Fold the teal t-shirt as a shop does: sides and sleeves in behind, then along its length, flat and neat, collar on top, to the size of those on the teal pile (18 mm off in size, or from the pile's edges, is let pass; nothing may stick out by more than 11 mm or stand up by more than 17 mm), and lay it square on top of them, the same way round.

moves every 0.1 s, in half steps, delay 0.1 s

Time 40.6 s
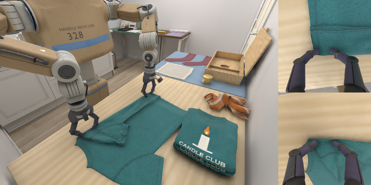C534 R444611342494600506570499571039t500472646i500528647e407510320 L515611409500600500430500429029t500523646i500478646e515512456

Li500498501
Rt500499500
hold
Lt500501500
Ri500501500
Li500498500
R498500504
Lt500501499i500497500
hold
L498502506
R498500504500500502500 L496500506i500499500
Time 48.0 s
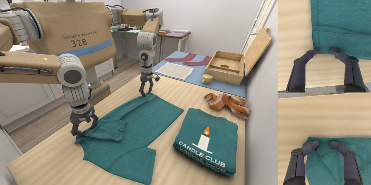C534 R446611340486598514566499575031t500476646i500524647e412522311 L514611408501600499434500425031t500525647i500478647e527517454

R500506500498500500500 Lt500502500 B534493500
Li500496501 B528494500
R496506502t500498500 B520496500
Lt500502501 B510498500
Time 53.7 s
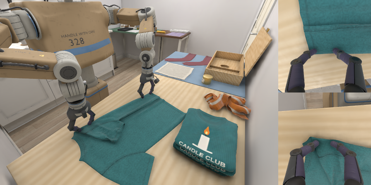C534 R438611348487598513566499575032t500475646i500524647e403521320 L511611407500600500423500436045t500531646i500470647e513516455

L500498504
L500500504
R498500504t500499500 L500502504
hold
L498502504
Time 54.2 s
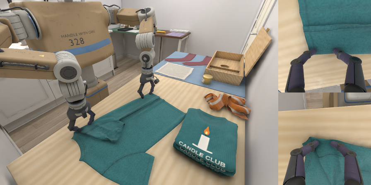C534 R438611349487598513566499575032t500475646i500524646e403521320 L511611407500600500423500436045t500531646i500470646e513516455

R500500502 L496500506i500499500
R500500502500498500500 L494500508
R498500504500496500500 L493500512498498500500
R498500504500496500500 L491500513498496500500t500500501
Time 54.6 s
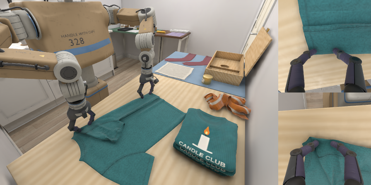C534 R438611349487598513565499576032t500475646i500524646e404521320 L511611408500600500423500436045t500531646i500470646e513516456

R498500502500494500500 L489502517500494500500
R500500502500494500500 L487502519500492500500i500499501
R500500502500494500500t500499501 L485500521500492500500
R498500504498494500500i500501501 L483500521500494502500
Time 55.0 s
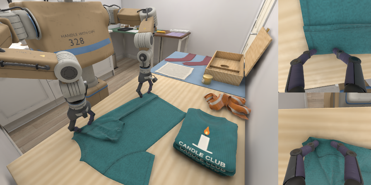C534 R438611348486598513562498578032t500475646i500524646e404521320 L508611411501600499426500432045t500531646i500470646e515516458

R498500504498492500500 L485502521502494502500
R500500504500492500500 L485502521502494500500i500499501
R500502502500494500500 L483502521500492500500
R498500502500494500500 L483502521500492500500i500498501
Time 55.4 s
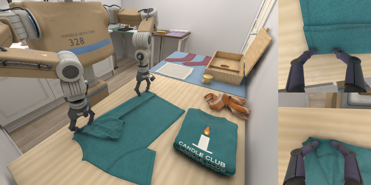C534 R438611349485598512558499581032t500475646i500524647e405521321 L505611414501600500430500429045t500531647i500470647e517516461

R498500502500492500500i500502501 L483502521500494502500t500500499
R498502502500492500500 L483502519500494502500
R500500502500494500500 L483502519500492500500i500498500
R500500502500494500500i500502500 L481502519500492500500
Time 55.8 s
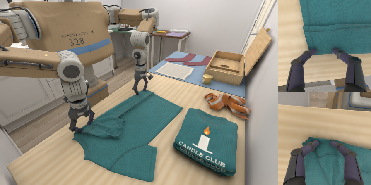C534 R438611349485598511554499584032t500475646i500524647e405521321 L502611418501600499433500426045t500531646i500470647e518517462

R498500502500492500500 L481502519500494502500
R498500504500492500500 L483500519500494502500
R498500504500494500500t500498500 L481500519500492502500
R500500502500494500500 L481502519500492500500
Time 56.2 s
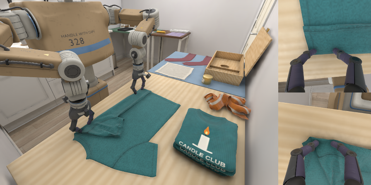C534 R438611349484598511550499587033t500475646i500525646e406521321 L499611421500600499437500423045t500531646i500469646e519517464

R500500502500492500500 L483502517500494500500t500500501
Rt500499500 L483500517500494502500
R498500502498494500500 L483502515500494502500
L487502513500494500500i500499501
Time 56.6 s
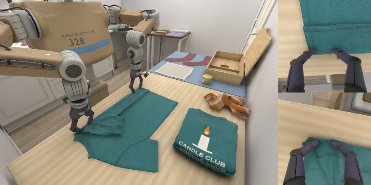C534 R438611349484598510546499589034t500475646i500525646e407521321 L496611423500600499440500420045t500531646i500469646e520518465

R498500502500496500500 L489502511502496500500
Ri500501501 L491502510
R500500502500498500500 L494500508500498502500
hold
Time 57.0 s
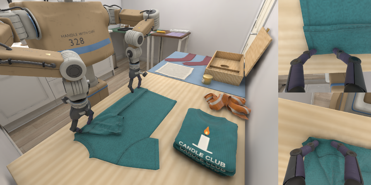C534 R438611349484598510544499590034t500475646i500525647e407521322 L494611425500600500442500419045t500531646i500470647e520518465

hold
L498502504i500498501
Lt500499499
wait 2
R498498502 L498498504
R498496502t500500501e506490502 L498496504500498500500
R500490502500498500500e508482502 L498490504500496500500
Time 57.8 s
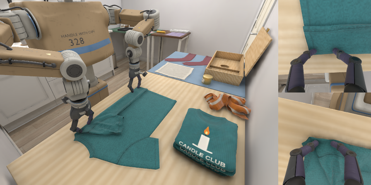C534 R438611349484598510544499590034t500474646i500525647e407520322 L494611425500600500442500419045t500530646i500469647e520518465

R500484502500496500500e506480502 L500484502500496500500t500501500e500484498
R502476500500496500500e506478502 L500478502500494500500i500500499e500474498
R504470498498494500500t500500499i500499499e508472504 L500470500500492500500i500501499e498468498
R504466498500492500500e510464505 L502466500500490500500e502468500
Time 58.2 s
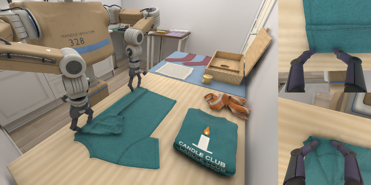C534 R439608348483598509542499591034t500474647i500526647e408515322 L494608425500600500445500416046t500531646i500468647e519513465

R506464498500490500500e510460507 L502466500500488500500t500496501i500505500e500468500
R510464497500490500500e513458511 L502466500500486500500e500468502
R510468497500488500500e515460513 L504468498500484500500t500496500i500505500e496468500
R512470495500486500500e513468511 L506470498500480500500t500496499i500505499e494466500
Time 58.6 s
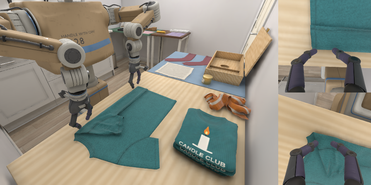C534 R441601347483598508535499594033t500475646i500524646e410506323 L495601424500600500453500412039t500528646i500473647e519506465

R514474493500484500500e513476511 L506474498500480500500t500489497i500515496
R516474493500482498500e513472513 L508476498500478502500t500496499i500505499
R518474493500482498500e515470515 L510476497500478502500t500502501i500497501
R520476493500482498500e515472515 L510476497500478500500
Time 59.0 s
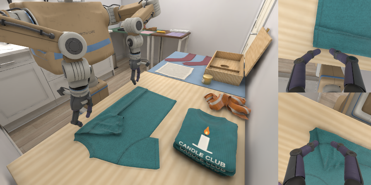C534 R444596345483598506524498597033t500474646i500524646e412500326 L497596423500600500467500406023t500521645i500482645e519502466

R521476491500480498500e517482515 L512476497500476498500
R523476491500480498500 L514478497500476500500e496482502
R525478491500478498500 L514478495500476500500e492472500
R527480492500478498500 L514478495500474500500
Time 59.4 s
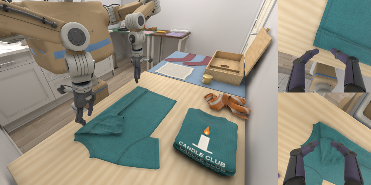C534 R449592343484599504510498599033t500474646i500524646e415496328 L499592422500600500483500401033t500525646i500476646e518498466

R529478490500476496500 L516478495500472500500
R529480490500476496500 L518482497500472500500
R531480488500476496500 L518482495500472500500
R533480488500474496500 L520482493500472500500
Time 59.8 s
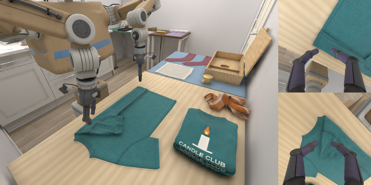C534 R455588340485599502492497600033t500474646i500524646e418494332 L503588420500600500504500400033t500525646i500476646e518496467

R535482488500472496500 L520484493500472500500
R537484488500472494500 L522484493500470500500e496492498
R539484486500472494500 L524484493500468498500e490480495
R541484486500470494500 L525484491500468498500
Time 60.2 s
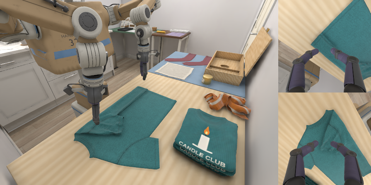C534 R463585337488599500473497596033t500474646i500524646e422492336 L508585419499600500525501403033t500525646i500476646e517493467

R541486486500468494500 L525488491500468500500
R543488485502468494500 L526490494500466500500
R545488485502468494500 L529490492500464500500
R545490485500466494500 L529490490500464498500
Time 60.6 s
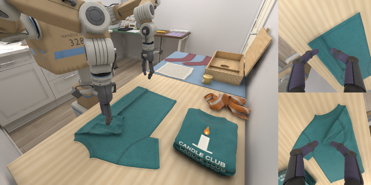C534 R472582333492600500451496587033t500474646i500524646e427492341 L514583416500600501548501412033t500525646i500476646e517493467

R545492485500466494500e532524528 L529490492500466498500
R543494485500468494500e534530528 L527492492498466498500e493500490
R541494486502470494500e534530530 L527494492498468500500e491494487
R535494488500472494500e532528532 L522496493500472500500
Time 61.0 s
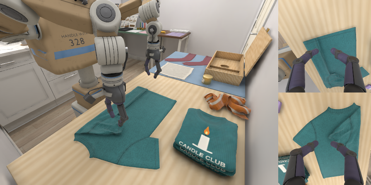C534 R482581330496600499432498573033t500474646i500524646e434496347 L520582414500600500568500427033t500525646i500476646e516493465

R529496490500476494500e530534532 L518496495500478500500
R522498493500482496500e526530530 L514498497500482498500
R518496495500486496500e521524525 L512496497500484498500
R510496499500490498500 L506498500500488500500
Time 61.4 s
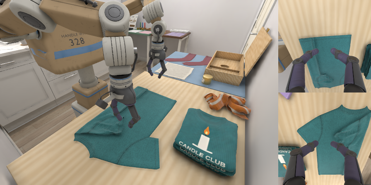C534 R489581327499600500421499561033t500474646i500524646e438501352 L525581412500600500579500439033t500525646i500476646e515494463

R504498498500494498500 L502498500
L500496502500498500500
hold
L498498502
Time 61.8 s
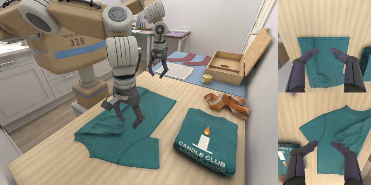C534 R491581326500600500419500558033t500474646i500524646e439502353 L526581412500600501582501442033t500525646i500476646e515494463

hold
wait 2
R492498504
L496498500
R492498504
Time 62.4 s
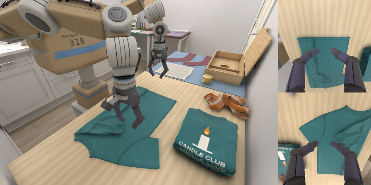C534 R491581327500600500419500558033t500474646i500524646e439501353 L526581412500600501582501442033t500525646i500476646e515494463

hold
hold
hold
B502500500
B508500500
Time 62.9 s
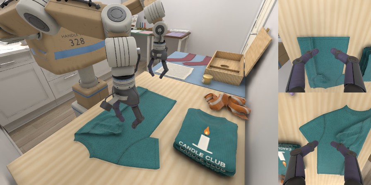C534 R491581326500600500419500558033t500474646i500524646e439501352 L526581412500600501582500442033t500525646i500476646e515494462

B517499500
B526499500
R498500500500498500500 B532499500
B534499500
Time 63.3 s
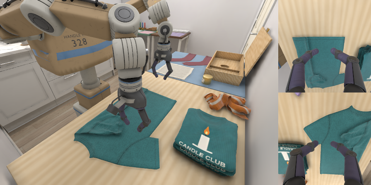C534 R498581320500600500418500558033t500474646i500524646e447502347 L534582406500600501582501442033t500525646i500476646e522495456

B533499500
B531499500
B524499499
B515499499
